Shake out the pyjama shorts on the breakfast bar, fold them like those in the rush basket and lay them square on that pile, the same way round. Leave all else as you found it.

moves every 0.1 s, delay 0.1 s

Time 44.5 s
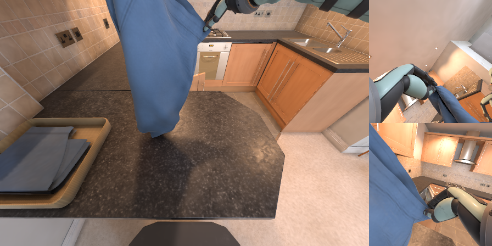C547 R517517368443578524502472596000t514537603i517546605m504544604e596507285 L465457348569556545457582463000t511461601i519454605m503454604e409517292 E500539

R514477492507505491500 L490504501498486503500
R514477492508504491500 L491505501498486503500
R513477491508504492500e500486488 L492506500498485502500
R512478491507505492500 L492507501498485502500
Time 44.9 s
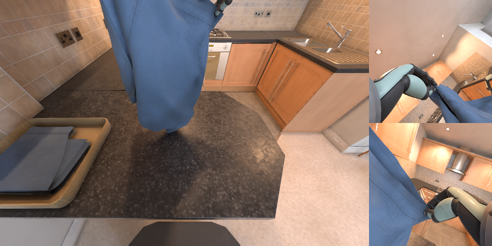C547 R524508365455582537504461592000t514537603i517546605m504544604e597501279 L460460350556560557463579452000t511461601i519454605m503454604e403517288 E500539

R511479491507505492500 L493508501498486503500
R510480492507505492500 L494510502498486503500
R510481492507504492500 L495510502498486502500
R508482492507504492500 L496510502498487502500
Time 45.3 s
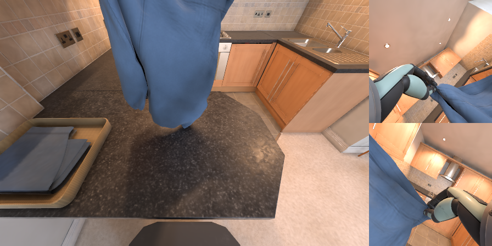C547 R529499363468582548505451587000t514537603i517546605m504544604e597497274 L456466352540564566473577442000t511460601i519454605m503454604e400517286 E500539

R507483492507504492500 L497510501498488502500
R506483492506504493500 L498510501498488502500
R506484493506504494500 L498510502498489502500
R505486493506503494500 L499510502498489502500
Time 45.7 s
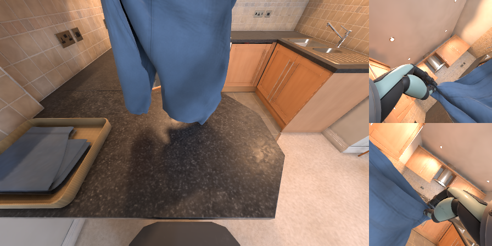C547 R532492360480579558504442581000t514537603i517546605m504544604e596494271 L455471354525567570482574435000t511460601i519454605m503454604e399516284 E500539

R504487493505503494500 L500510501498490502500
R503488494504503495500 L501509501499491501500
R502488494504503496500 L501508501499492501500
R502489494504502496500 L501507501499493502500
